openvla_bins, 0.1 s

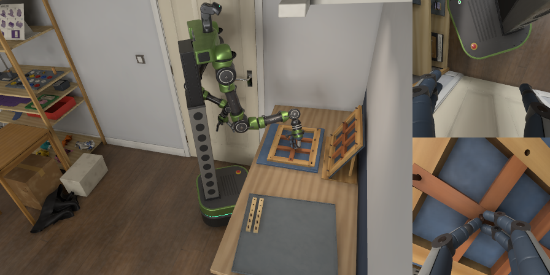R 596 62 2075, 5 75 66, -32 -61 73, 0, tips 0 -7 145, 12 12 148, -12 5 145. L 161 -63 2578, 20 79 58, -94 0 33, 126, tips 0 75 145, 12 -74 147, -12 -74 147. Base. Camera 2205, -13 -79 -60

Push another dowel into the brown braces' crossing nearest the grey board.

128 128 128 128 128 128 14 128 127 128 128 129 128 128 129 128 128 128 128 128 128 128 255 128 128 128 128 128 128 128 128 128 128 128 128
